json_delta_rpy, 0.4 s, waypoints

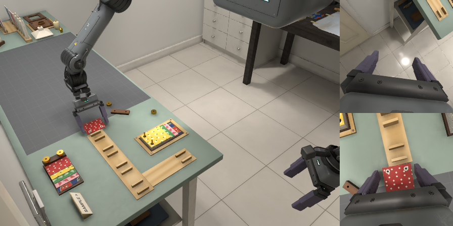R 454 -389 23, 3 49 -87, 100 -6 0, 94. L 199 347 173, 36 -32 -88, -68 -73 -1, 94. Base. Camera 730 524 830, -45 -62 -64, -80 60 -2

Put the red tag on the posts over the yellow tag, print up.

{"right": {"position": {"x": 0.5, "y": 0.4, "z": -3.9}, "rotation": {"roll": -0.1, "pitch": 0.0, "yaw": -0.2}}, "left": {"position": {"x": -0.2, "y": 0.4, "z": 0.2}}, "base": {"forward": 0.0, "left": -0.1, "turn_left": 0.0}}
